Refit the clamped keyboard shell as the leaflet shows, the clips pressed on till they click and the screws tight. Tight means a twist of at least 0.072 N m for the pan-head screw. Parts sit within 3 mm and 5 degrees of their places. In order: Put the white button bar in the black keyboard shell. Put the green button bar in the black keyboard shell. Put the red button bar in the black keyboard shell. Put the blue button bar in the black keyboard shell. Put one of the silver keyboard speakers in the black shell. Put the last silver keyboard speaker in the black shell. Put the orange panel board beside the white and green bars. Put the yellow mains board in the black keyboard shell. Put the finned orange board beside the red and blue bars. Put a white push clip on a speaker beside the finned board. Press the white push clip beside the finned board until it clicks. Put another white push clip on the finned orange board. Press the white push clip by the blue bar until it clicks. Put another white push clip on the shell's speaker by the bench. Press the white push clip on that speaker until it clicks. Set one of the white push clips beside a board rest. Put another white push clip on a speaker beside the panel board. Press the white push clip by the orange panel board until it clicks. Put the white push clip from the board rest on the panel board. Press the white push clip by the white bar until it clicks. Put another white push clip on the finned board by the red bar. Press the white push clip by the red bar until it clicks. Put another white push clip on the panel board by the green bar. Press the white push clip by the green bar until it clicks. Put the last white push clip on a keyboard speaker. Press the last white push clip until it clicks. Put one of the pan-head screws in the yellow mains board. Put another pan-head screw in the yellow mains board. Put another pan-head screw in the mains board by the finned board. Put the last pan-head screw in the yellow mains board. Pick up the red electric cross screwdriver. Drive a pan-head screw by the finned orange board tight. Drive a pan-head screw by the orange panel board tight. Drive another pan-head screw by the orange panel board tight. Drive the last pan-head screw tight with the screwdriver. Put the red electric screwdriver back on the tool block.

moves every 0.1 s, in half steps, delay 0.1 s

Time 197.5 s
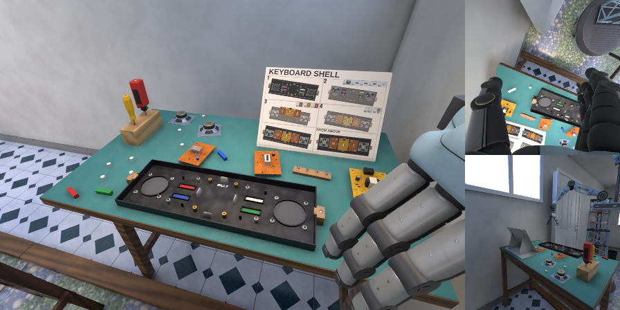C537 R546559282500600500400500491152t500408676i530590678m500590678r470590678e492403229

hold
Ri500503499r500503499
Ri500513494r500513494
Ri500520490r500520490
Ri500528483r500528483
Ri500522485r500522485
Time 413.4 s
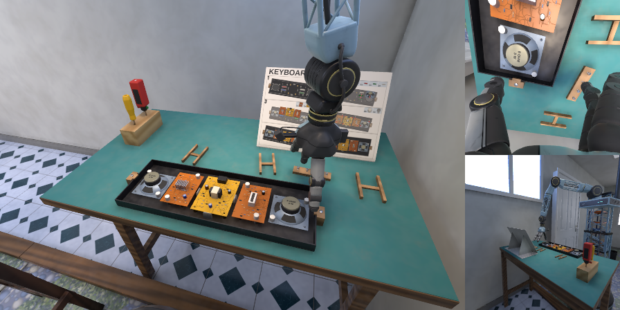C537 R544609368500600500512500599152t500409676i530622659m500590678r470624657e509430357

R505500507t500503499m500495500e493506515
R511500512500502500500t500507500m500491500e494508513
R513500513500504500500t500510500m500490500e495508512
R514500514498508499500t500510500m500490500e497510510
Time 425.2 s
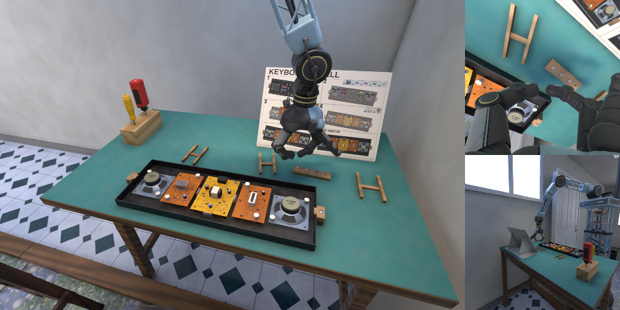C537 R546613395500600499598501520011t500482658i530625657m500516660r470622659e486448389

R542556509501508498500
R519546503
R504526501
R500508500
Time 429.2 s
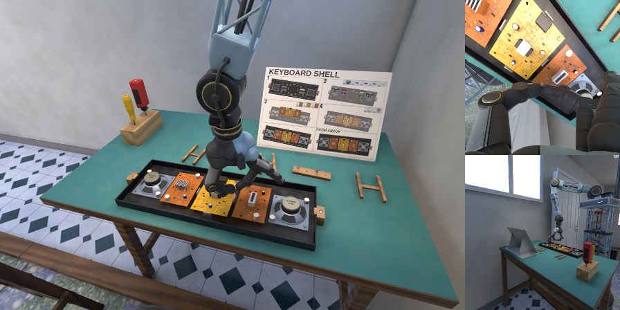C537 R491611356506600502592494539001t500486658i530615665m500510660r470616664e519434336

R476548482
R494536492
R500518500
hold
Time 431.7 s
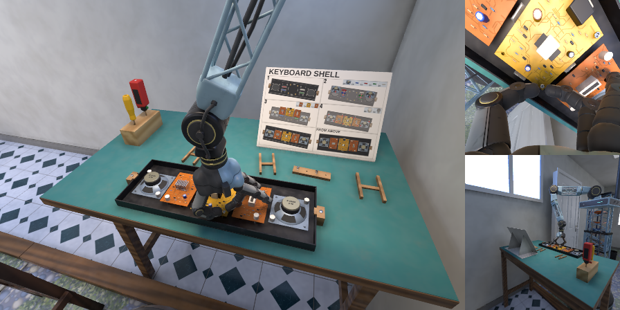C537 R486623353505600502591494540010t500482658i530621660m500516660r470623659e522446334

R506458505r500501499
R525446520500502500500r500501499
R547442537499504502500
R567452551499508502500
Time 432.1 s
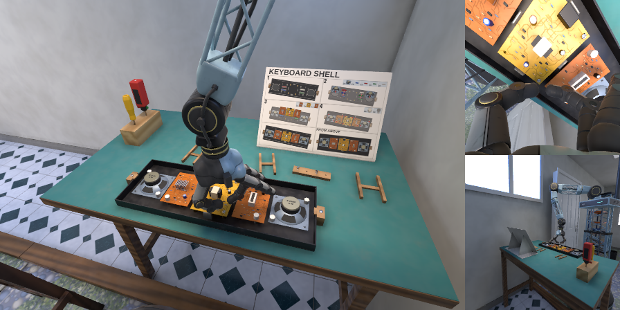C537 R490614356506600503592494539011t500482658i530624657m500516660r470624657e518433339

R578468559499510502500
R578482559499510502500e450460586
R575488557499510502500e448474584
R569494555499510502500
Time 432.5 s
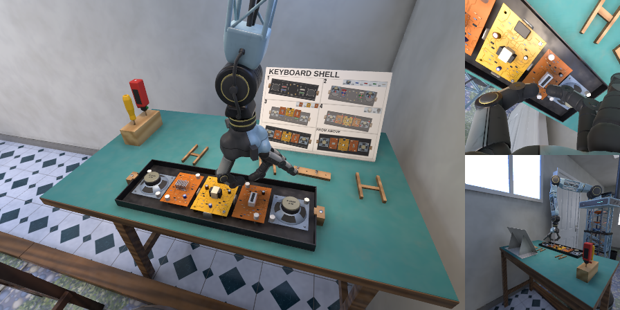C537 R506608368504600501595496532011t500482658i530624657m500516660r470624657e508423356

R566498552500510503500
R566500552500510500500e436514593
R573506556500510500500e438530587
R582510560499510502500e440546582
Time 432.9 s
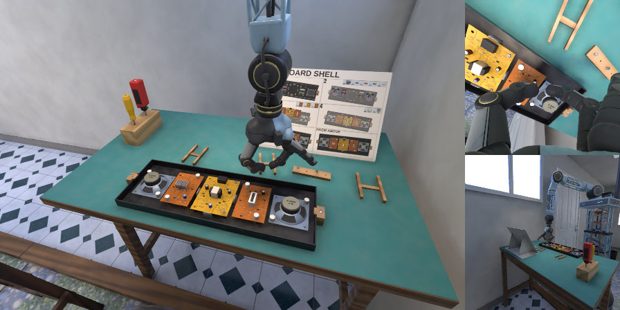C537 R521607379502600501597498525011t500482658i530624657m500516660r470624657e493426377

R584518565499512502500
R584526565500512500500
R578540557500508500500
R565554546498506499500
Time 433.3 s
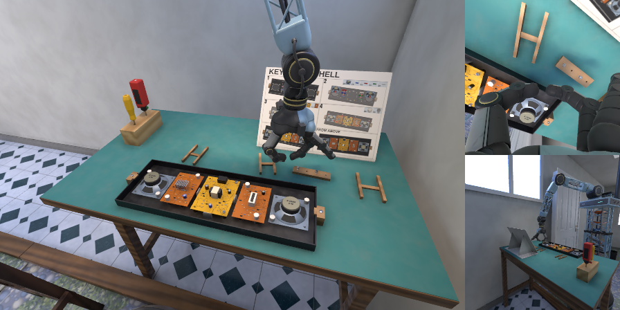C537 R539612393500600500599500516011t500482658i530624657m500516660r470624657e485443389

R541558532
R518550515
R506530502
R501512498
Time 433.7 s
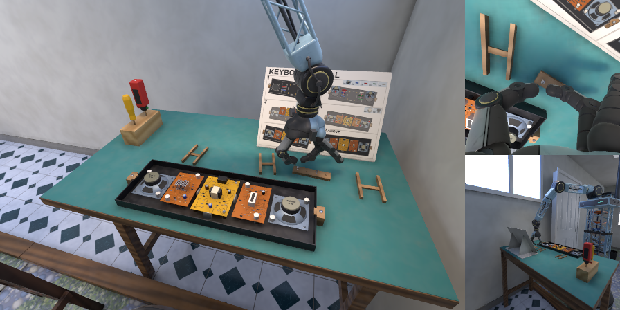C537 R546623400500600499599500514011t500482658i530624657m500516660r470624657e485457390

hold
hold
R500506497
R500512497
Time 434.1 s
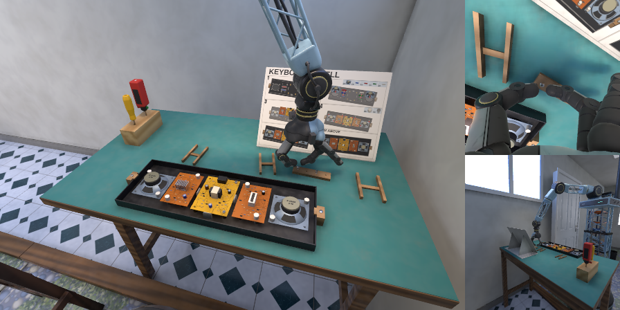C537 R547624400501600500599500514011t500482658i530624657m500516660r470624657e485457389

R501514498502500501500
R500510500t500502500m500498500
R501506498t500505500m500495500
R500504500
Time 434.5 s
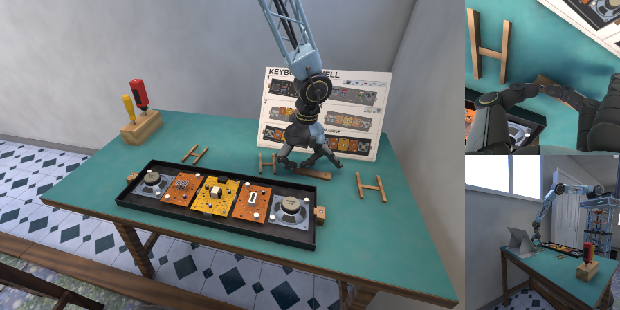C537 R547627399500600500599500514010t500482658i530624657m500515660r470624657e486459389

Rt500504500m500495500
Rt500504500m500495500
Rt500500499i500499501m500498499r500499501
Ri500496503r500496504
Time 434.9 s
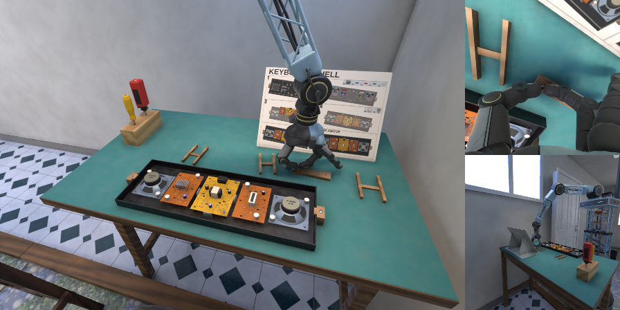C537 R547627399500600500599500514002t500486658i530624657m500511661r470624657e486459388

Ri500495504r500494505
Ri500495504r500495504
Ri500496503r500498502
Rt500501500i500496503r500497502
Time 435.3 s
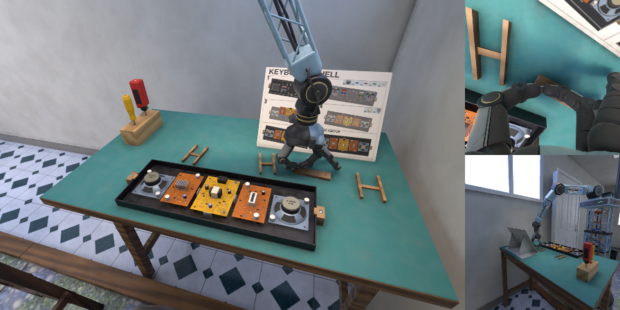C537 R547627399500600500599500514002t500485657i530619661m500511660r470619662e486459388

Ri500498502r500498502
Ri500501499r500499500
Rt500499500i500502498m500501500r500501499
Rr500502498
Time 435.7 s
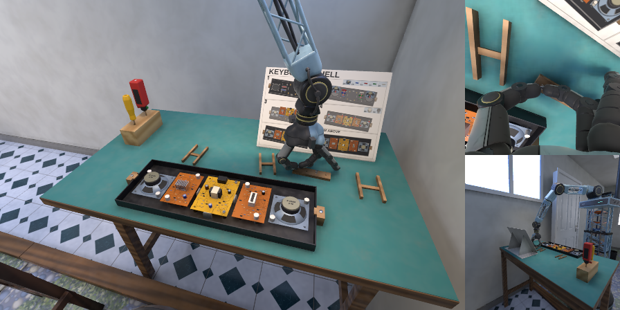C537 R547627399500600500599500514002t500485657i530617663m500511660r470617664e486459388

Rt500498500m500502500
Rt500498500r500505496
Rt500497500i500502499m500504500r500505496
Ri500504497m500504500r500508493
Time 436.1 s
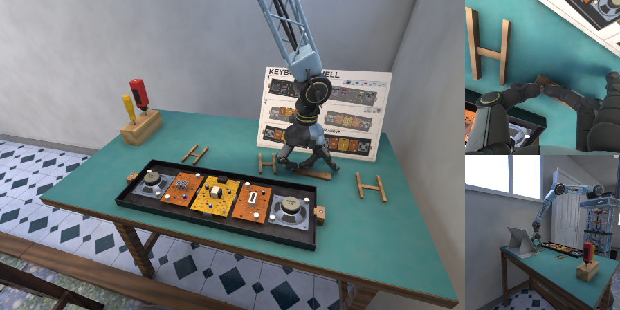C537 R547627399500600500599500514006t500483657i530619661m500513660r470616664e486459388

Ri500504497
Ri500503497r500505496
Rr500505496
R500496500i500502499r500505496
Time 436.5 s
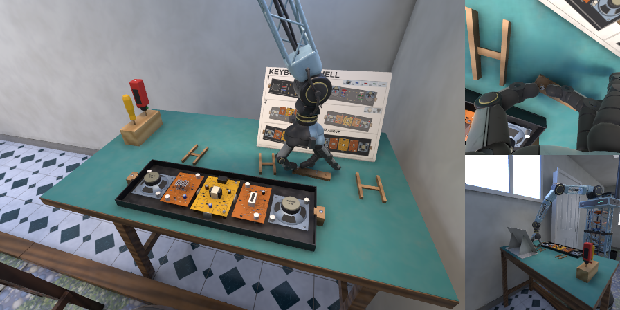C537 R547627399500600500599500514011t500482657i530623658m500516660r470621660e486459388

R500494500t500502500m500499500
Rt500505500m500495500
R500500500
R500502500m500495500
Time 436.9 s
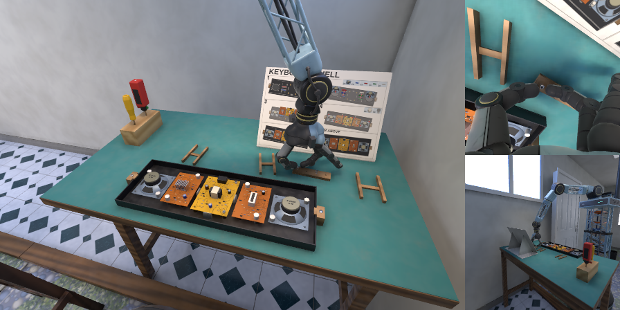C537 R547626399500600500599500514006t500484657i530625657m500514660r470625657e486459389

Rt500503500m500495500
Rt500503500m500495500
Rt500499500i500499501m500499499r500498501
Rt500500499i500496503r500495504
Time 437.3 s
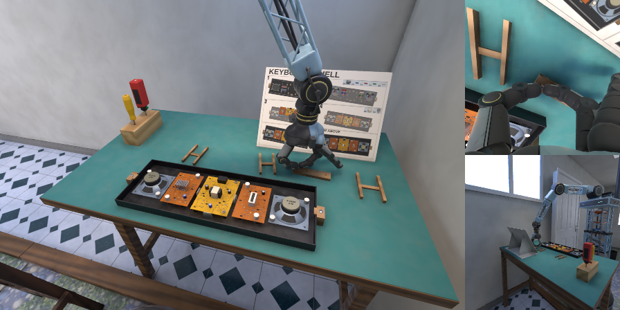C537 R547626399500600500599500514001t500486658i530625657m500510661r470625657e486459388

Ri500496504r500494505
Rt500502499i500495504m500498499
Ri500495504m500498500r500496504
R500496500r500497503
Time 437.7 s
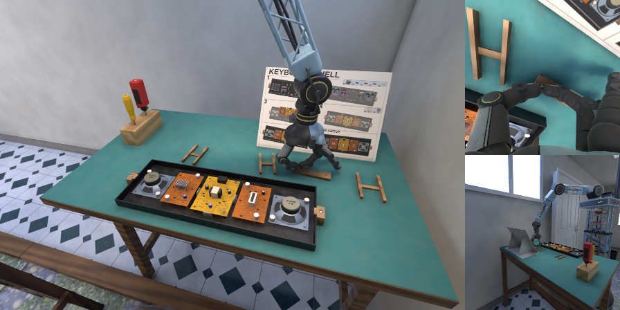C537 R547627399500600500599500514001t500486658i530620661m500510660r470619662e486459388

R500480500i500497502r500497502
R496458499r500501499
R479442491501496498500r500502498e488434508
R458436478500492500500r500499500e489418504
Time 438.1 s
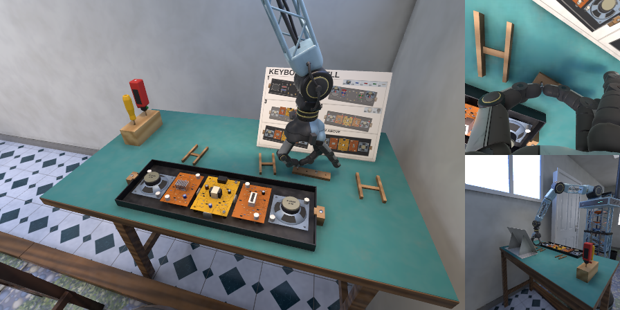C537 R546620399500600501599500515001t500486658i530616664m500511660r470617663e485450389

R437442469498488499500
R424454460498480499500
R413466454500474500500
R408474455500472500500
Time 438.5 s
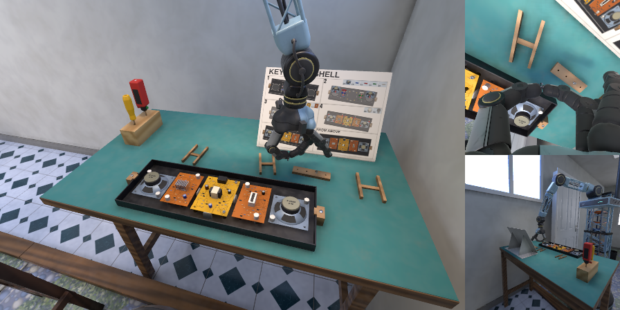C537 R532609392502600501596498527001t500486658i530616664m500511660r470615664e487430384

R406484453500472500500
R406490453499472502500
R406492453499472502500
R406494453500472500500
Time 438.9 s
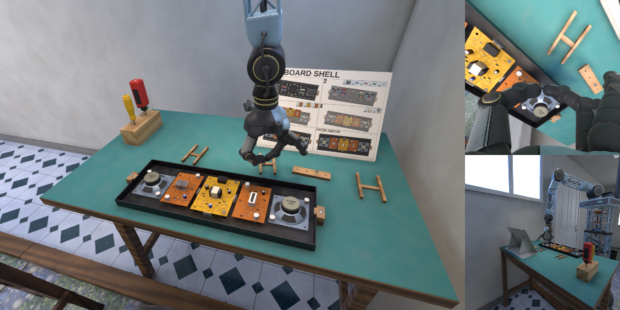C537 R511605382503600502588497547001t500486658i530616664m500511660r470615664e497421370

R405496452500472500500
R405498455502472501500
R405504458502472501500
R406510456502472501500e532530464
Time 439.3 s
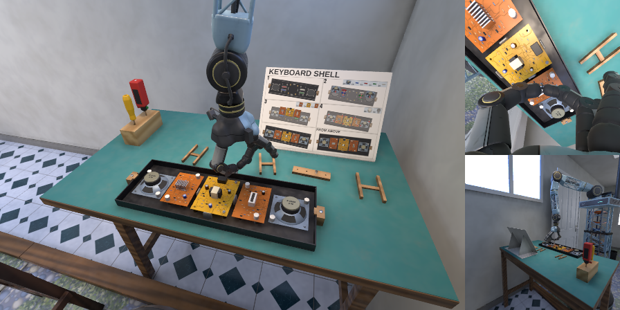C537 R490604372503600503576495565001t500486658i530616664m500511660r470615664e506422358

R408520455500474500500e530548473
R411530457501476498500e526564485
R424544463502482501500e519576495
R441554471502490501500e518580497
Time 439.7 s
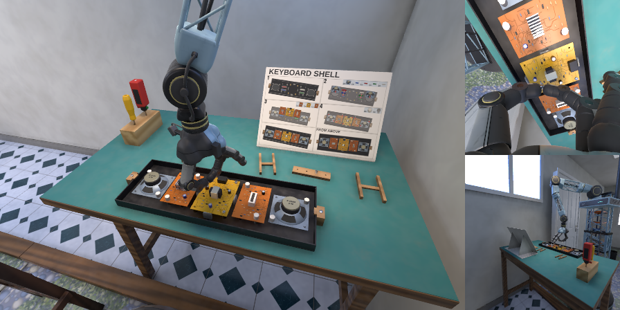C537 R471609362504600505562494578001t500486658i530616664m500511660r470615664e511435354

R466554482e511574499
R488544493500498500500e504556501
R498524499e503526500
Re501508498
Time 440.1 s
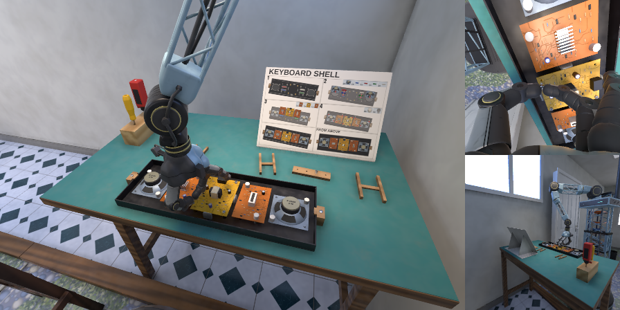C537 R465620359503600505559494581001t500486658i530616664m500511660r470615664e513447355

R500500500
hold
hold
R502504501
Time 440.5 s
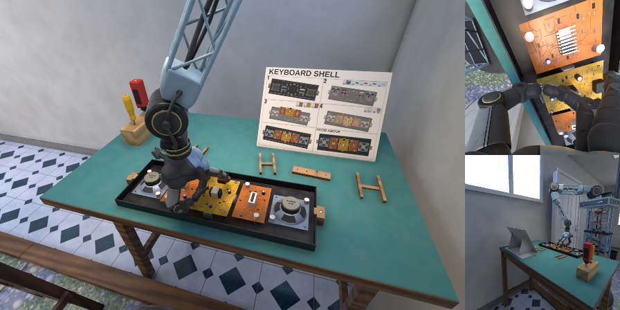C537 R465620359503600505559494580001t500486658i530616664m500511660r470615664e513447354

R503508500
R501510498
R500508500
R500506500
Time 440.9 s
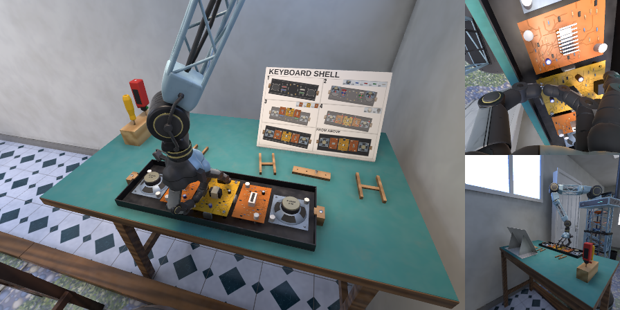C537 R465622359503600505559494580001t500486658i530616664m500511660r470615664e513449355

R498504499
hold
R500502500
hold
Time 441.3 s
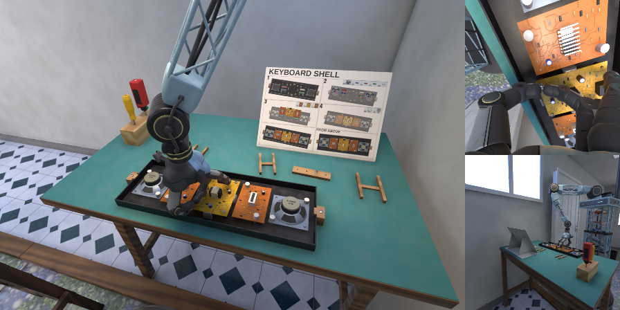C537 R465623359503600505559494580001t500486658i530616664m500511660r470615664e513449354

hold
Rt500501500
R500500500t500501500m500499500
Rt500499500m500501500
